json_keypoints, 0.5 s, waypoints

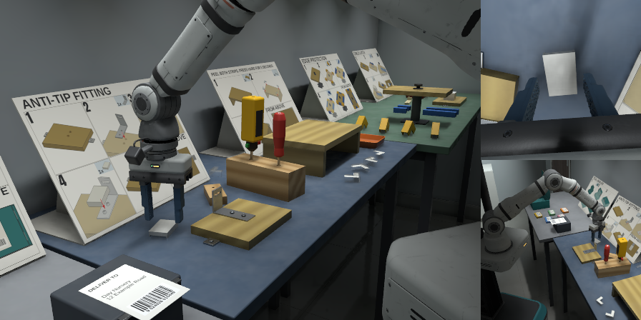R 578 387 835, 0 0 -100, 56 83 0, 52. Base. Camera -232 525 1179, 90 -33 -28, -35 -94 -1
{"arm": {"points": [577.7, 386.7, 954.7, 558.0, 357.0, 834.6, 598.1, 416.6, 834.7]}, "base": [0.0, 0.0, 0.000]}

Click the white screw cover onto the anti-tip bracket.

{"arm": {"points": [575.1, 388.4, 935.6, 555.3, 358.7, 815.6, 595.2, 418.4, 815.7]}}
